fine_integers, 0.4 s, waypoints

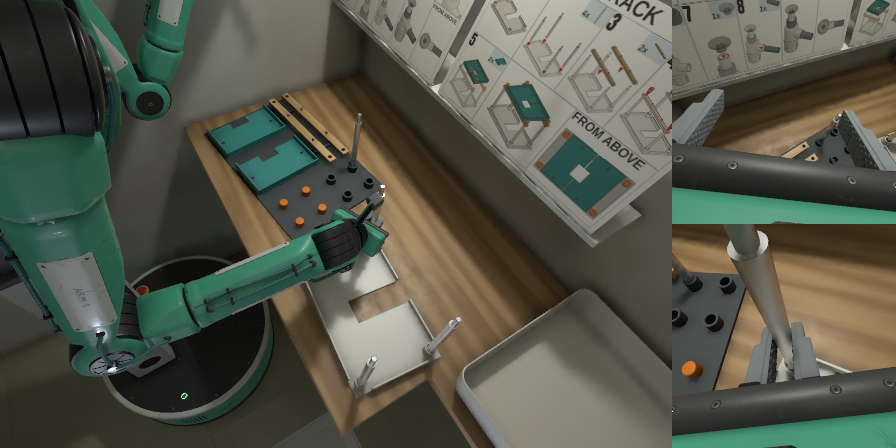R 500 -279 910, 75 30 -59, 38 -93 1, 15. L 556 154 1233, 75 -45 -48, -54 -84 -6, 110. Base. Camera 137 -609 1610, 34 44 -83, 84 -54 6
49996,-27890,91049,-26112,-5183,-13222,1461,55623,15411,123311,23975,-7561,14480,11000,0,0,0

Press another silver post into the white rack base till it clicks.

49939,-27898,88781,-26004,-5305,-13127,41,55612,15496,123303,23966,-7558,14489,11000,-21,76,2
